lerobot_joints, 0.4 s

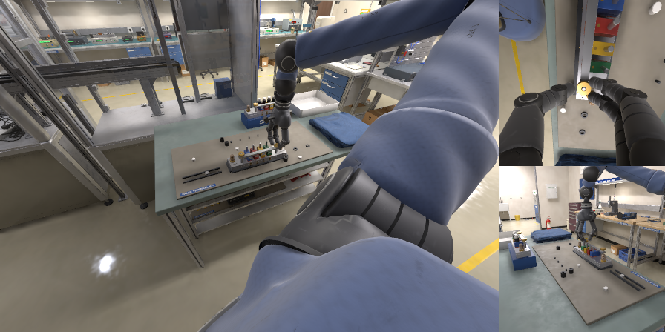R joints 14 115 -23 126 -69 15 145, 444 -640 104, 0 0 -100, 91 -42 0, 23, tips 0 -23 176, 15 21 177, -15 23 178. Torso joints 596. Base. Head -48 44. Camera 107 -70 586, 48 -53 -70, -74 -67 0
{"j1.pos": 13.8, "j2.pos": 115.3, "j3.pos": -23.1, "j4.pos": 126.0, "j5.pos": -69.3, "j6.pos": 14.9, "j7.pos": 145.2, "grip.pos": 15, "thumb_x.pos": 0.0, "thumb_y.pos": -23.2, "thumb_z.pos": 175.8, "index_x.pos": 15.2, "index_y.pos": 21.4, "index_z.pos": 177.4, "middle_x.pos": -15.2, "middle_y.pos": 23.1, "middle_z.pos": 178.2, "t1.pos": 596.1, "forward.pos": 0.0, "left.pos": 0.0, "turn_left.pos": 0.0, "pan.pos": -48.1, "tilt.pos": 43.9}

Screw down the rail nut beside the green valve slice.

{"j1.pos": 13.9, "j2.pos": 115.4, "j3.pos": -23.0, "j4.pos": 125.9, "j5.pos": -69.4, "j6.pos": 15.1, "j7.pos": 145.2, "grip.pos": 18, "thumb_x.pos": 0.0, "thumb_y.pos": -25.1, "thumb_z.pos": 176.2, "index_x.pos": 15.2, "index_y.pos": 23.9, "index_z.pos": 177.9, "middle_x.pos": -15.2, "middle_y.pos": 24.3, "middle_z.pos": 178.3, "t1.pos": 596.2, "forward.pos": 0.0, "left.pos": 0.0, "turn_left.pos": 0.0, "pan.pos": -48.0, "tilt.pos": 43.9}
